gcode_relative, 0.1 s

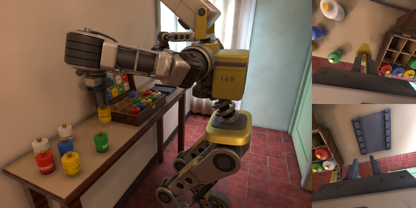R 345 -302 143, 0 0 -100, -1 -100 0, 34. L 396 225 127, 0 1 -100, -1 -100 -1, 15. Base. Camera -134 808 436, 41 -83 -39, -90 -43 -3

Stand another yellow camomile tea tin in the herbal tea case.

T2 G91 G1 X-2.2 Y-22.4 Z3.2 A0.0 B0.0 C0.0 S0.0
